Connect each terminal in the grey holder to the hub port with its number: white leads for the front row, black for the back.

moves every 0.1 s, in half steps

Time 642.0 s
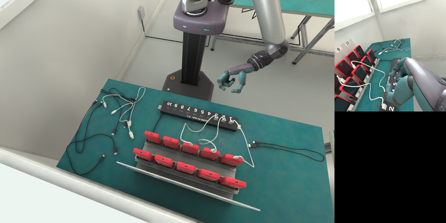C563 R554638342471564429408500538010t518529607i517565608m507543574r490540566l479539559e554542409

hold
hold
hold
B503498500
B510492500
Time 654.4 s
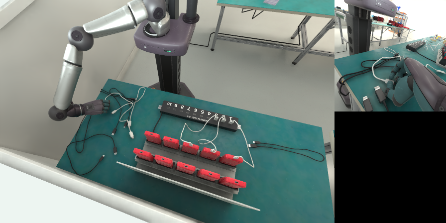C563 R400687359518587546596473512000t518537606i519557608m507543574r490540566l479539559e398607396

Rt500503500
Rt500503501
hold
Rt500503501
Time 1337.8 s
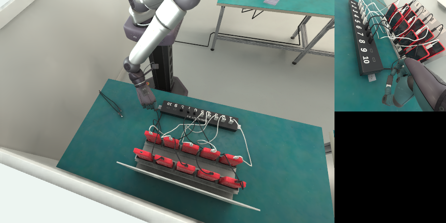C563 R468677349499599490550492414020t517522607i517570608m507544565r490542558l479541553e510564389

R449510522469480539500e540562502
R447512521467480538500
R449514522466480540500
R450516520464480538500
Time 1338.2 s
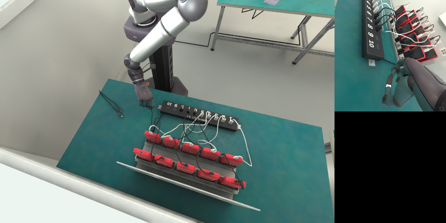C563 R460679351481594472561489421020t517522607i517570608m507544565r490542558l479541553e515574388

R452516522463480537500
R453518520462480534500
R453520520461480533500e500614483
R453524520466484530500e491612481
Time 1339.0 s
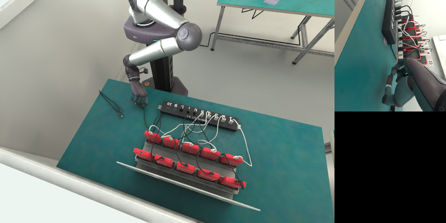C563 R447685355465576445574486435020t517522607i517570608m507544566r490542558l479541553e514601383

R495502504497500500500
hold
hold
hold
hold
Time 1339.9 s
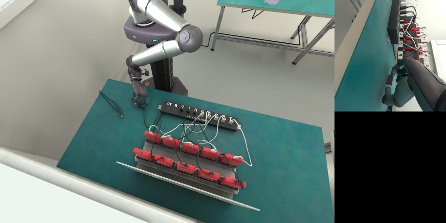C563 R446685355458566437576488436019t517522607i517570608m507544566r490542558l479541553e516605385

R499508504477500528500
Ri501497499
Rt500501500i500499500
Rt500499500i500501500
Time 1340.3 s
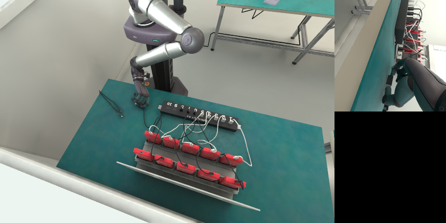C563 R446686355452556433577491437019t517522607i517570608m507544566r490542558l479541553e518609387

Rt499496500i499503500
Rt498494501i499506500
Rt499496500i499506500m500500504r500500502l500500502
Rm500500506r500501503l500500503
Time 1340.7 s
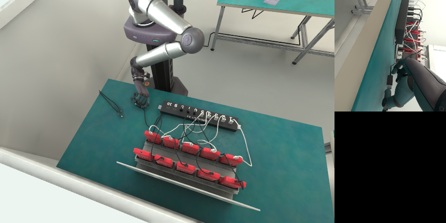C563 R446686355452556433577491437028t515517607i516576608m507544568r490542560l479541554e518609387

Rt501500499m500500506r500498506l500499503
Rm500500504r500498504l500500503
Rr500498503l500500502
Rr500500502l500500502
Rm500500501
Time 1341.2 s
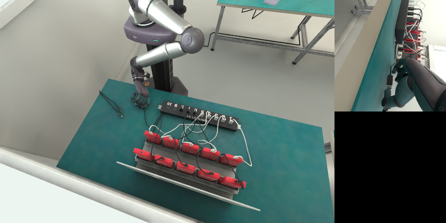C563 R446686355452556433577491437028t516517607i516577608m507544574r490540565l478540558e518609387

Rr500500501
Rl501499501
hold
R499496502501500498500
R500476500512504491500e506464502
R499454502520510483500t501506500i501494500e509428502
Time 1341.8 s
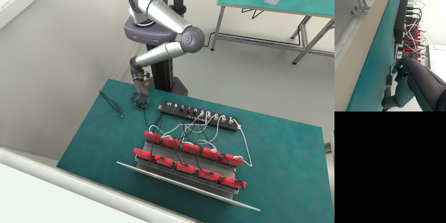C563 R446685355452559434576491436028t516517607i516576608m507544574r490540566l479539559e518608387

R499450502518520476500t500507500i500498499
R498460503509532474500t500504499i501496498m500500499r500500499l500500499
R499476502498540476500t501507500i501495500m499500500r500500501l500500501
R500486500491544478500t501506500i500496501r500500501l500500501
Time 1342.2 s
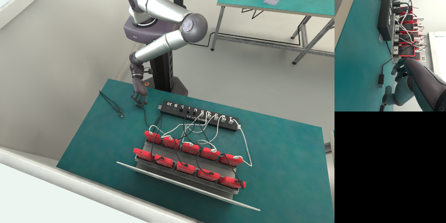C563 R446679355451568445564485425016t517525607i517570607m506544574r490540566l479539559e519595387

R500488500489546482500i500496501m500500501r500500501
R500490500489548482500t500500499i500496500r500500499
R502490501487550483500t500499500r500500499e507436518
R502490501489550484500t500501500e506440522
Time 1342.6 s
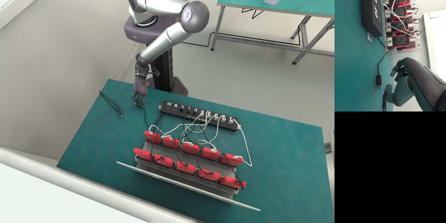C563 R446678355445569454542474413012t517527606i517566608m506544575r490540566l479539560e518585388

R502492501489550487500t500500499i501497499m500500499l500500499
R502492501490550490500t500501500i500499500m500500499
R501492498493552492500t500501499i500497499
R503494500495552494500t500501500i499501500m500500501l501500500
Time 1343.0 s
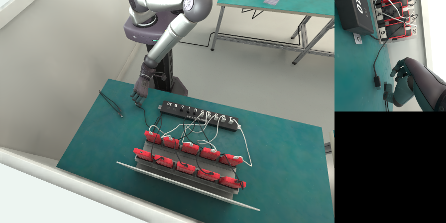C563 R446677355438570465516468407010t517529606i518564607m506544574r490540566l478539559e520577392

R502496501499554494500i500501500m500500501
R502498501501554496500t500500501
R503500500504554495500
R501502498508552496500
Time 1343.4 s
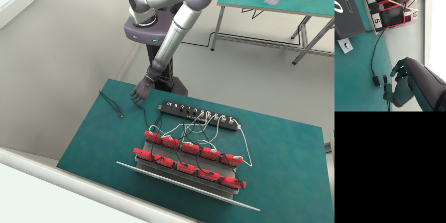C563 R446677355432572484489468406010t517529606i518565607m506543574r490540566l479539559e520569396

R501504498511552496500
R500506497514550495500
R501506496515550493500
R498506496517550490500
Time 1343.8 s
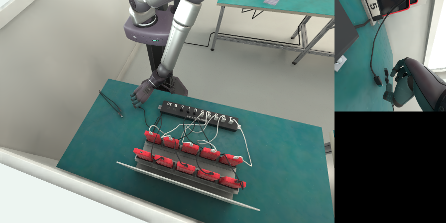C563 R446678356433574506464475410010t517529607i518565607m506543575r490540566l479539559e517564395

R498506496518550489500
R495506496518550489500
R495508496518548489500e423480456
R497510498517546487500e428488457
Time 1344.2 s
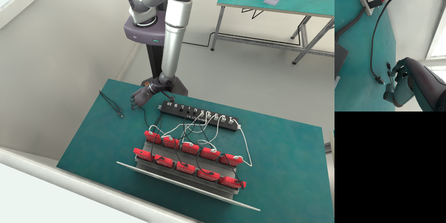C563 R446679355442576529441485421010t517529607i518565607m506543575r490540566l479539559e506559389

R498508499513534489500
hold
hold
hold
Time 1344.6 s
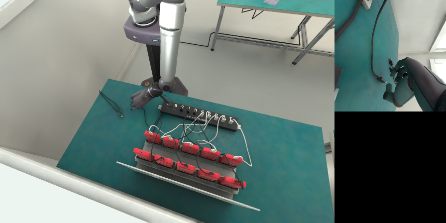C563 R446680356449576539431491428010t517529607i518565607m506543575r490540566l479539559e500558385

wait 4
R496498502
hold
hold
R499508502502488501500
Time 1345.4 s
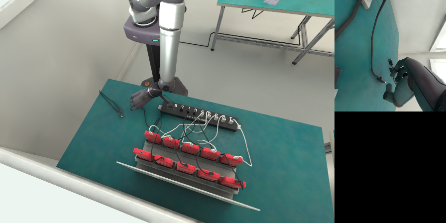C563 R446680355449576539431491428010t517529607i518565607m506543575r490540566l479539559e499558385

R499518502503476502500
R500530503505470504500
R502536501505470504500
R502538501503478502500
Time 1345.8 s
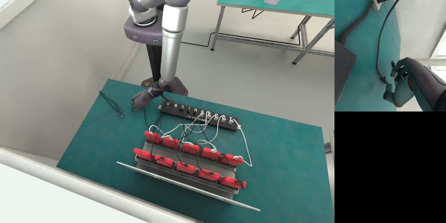C563 R446684355443575534441492420010t517529607i518565607m506543575r490540566l479539559e503561386

R499534502
R499524502
hold
hold
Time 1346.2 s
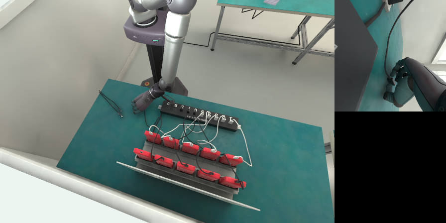C563 R446688355441574532446492416010t516529606i518565607m506543575r490540566l479539559e505565385

Rt501505500i500495500
hold
Ri501495500
Ri501495500
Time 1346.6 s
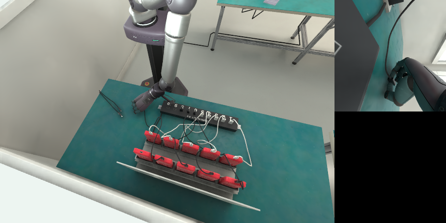C563 R446688355441574531446492416005t516532606i518561608m506543574r490540566l479539559e505566385

Ri501495500
Rt502502500
Rt501503500i500495500
Rt501503500i500495500
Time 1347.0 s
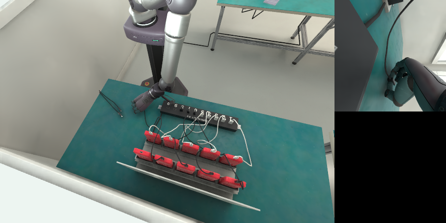C563 R445688355441574531446492416001t517535606i519557608m506543574r490540566l479539559e505566385

R499502504t501503500i500495500
Rt501499500i500499499
Rt501502498i501497497m500500498r500500498l500500499
Ri501496497m500500497r500500497l500500497
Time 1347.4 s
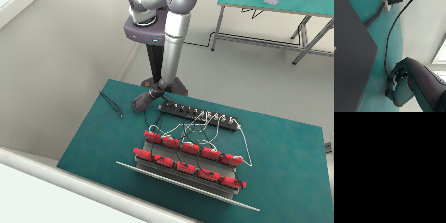C563 R445688355441574531446492416000t517536606i519556608m506544574r490540565l479539559e505566385

Rm500500497r500500497
Rm500500497r500500497l501500497
Rm500500497r500500497
Rm500500497r500500497l500501498
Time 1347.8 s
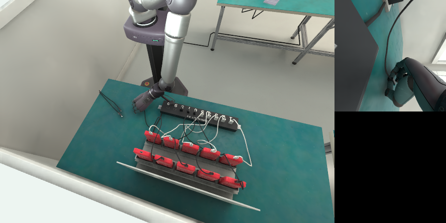C563 R445688355441574531446492416000t517536605i519556607m507544569r490540561l479540555e505566385

hold
Rm500500497r500501498l500501498
hold
R500500503
R500492503m500501498r499501499l500501499
R500482503e503488510
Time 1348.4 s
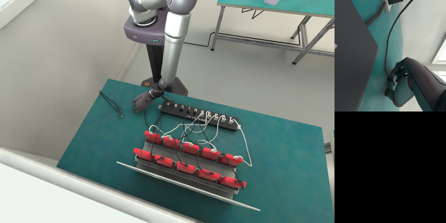C563 R445688355441574531446492416000t517536605i519555607m507544566r490541559l479541553e505566385

R500474503i500497500r500501499
R499468502t500501500i500498500m500500501r500501500l500499501
R499462502m500499502r500500501
R499460502r500500502l501499502
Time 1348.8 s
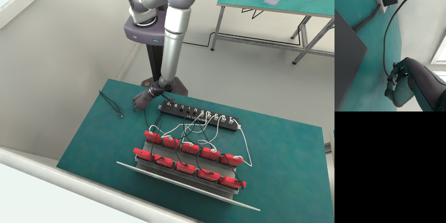C563 R446684355441574531446492416000t517535606i519555608m507544566r490542558l478541553e505562387

R499468502t500503499m500500502
hold
hold
hold
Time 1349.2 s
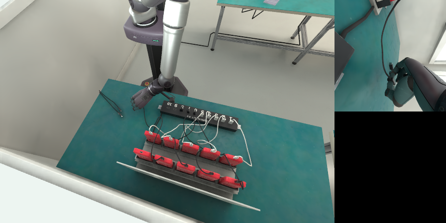C563 R446680355441574531446492416000t517536606i519555608m507544567r490542560l479540554e504558388

hold
R502478501491498488500t501503499i501496498m500500501r500500501
R506460502484496478500t501506498i501494497m499500500r499500500
R513448502475494467500t502509496i502491495m500500498r500500498l500500499
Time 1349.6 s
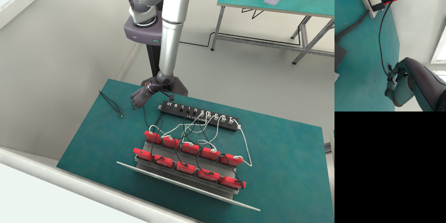C563 R446677354445579527446491416000t517536606i519555608m506544568r490542560l479540555e503555390

R520448503472492460500t501509496m500500497l500500498
R529456501472492457500m500500497r500501497e499432559
R536460499473492455500m500501497l500501498e499440556
R543466499473492455500r500501498e490446547
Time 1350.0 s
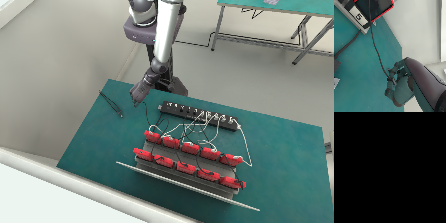C563 R451671353463592512448490415000t517536606i520554608m506545564r490542557l478541552e503544398

R544470500473492455500
R547476500474492454500
R548478498474492454500
R552482496476490452500
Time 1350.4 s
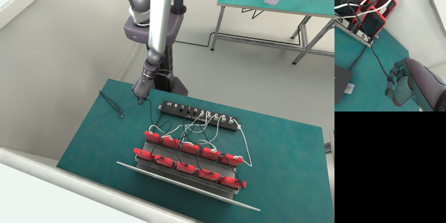C563 R459668353484599499449491414000t517536606i520554608m506545563r490543556l478541551e496536402

R555484493476490452500t501510495i500491494
R558486493476490452500
R559488491477492451500t502512494i502489493
R559490491477492451500t503513493i503487492
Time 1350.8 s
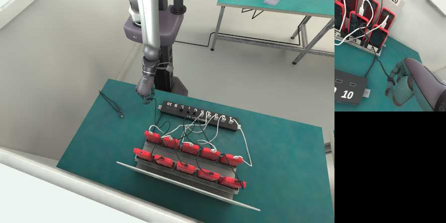C563 R469666351509599486451492413000t517536606i519555608m506545563r490543556l478541551e480531400

R559494491478492449500t503515491i503485490
R559498491478492449500t504517490i504484489l500501499
R558500493479492447500t503519488i504482487
R558504493481492449500
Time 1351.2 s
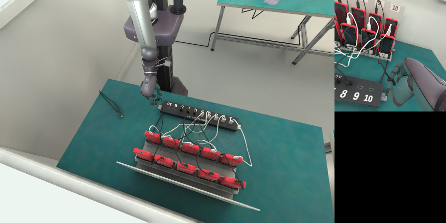C563 R479665349534591477453495412000t517536606i519554608m506545563r490543556l478542551e466534394

R556506491481494449500
R556508491482494447500
R553510492482494447500
R552514491484496448500
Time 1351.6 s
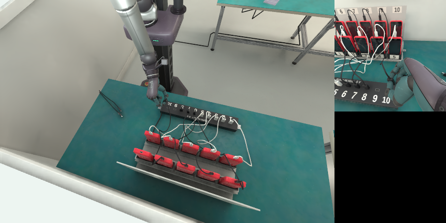C563 R488666347557577470455499411000t517536606i519555608m506545563r490543556l478542551e455542386

R550518492484496451500
R554528490488498459500
R557536490491498471500
R545532493t503517489i503484488
